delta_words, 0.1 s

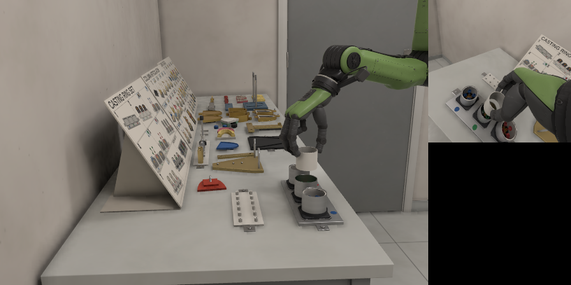R 199 275 843, 3 99 -12, -97 0 -24, 42, tips 15 17 124, 24 74 126, 6 74 125, -10 42 57. Base. Camera 406, -1 28 96, 100 4 0

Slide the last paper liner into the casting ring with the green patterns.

R down 17 tipaway 0 close 15t500507499i500496500m500497499r500500500 B500500500
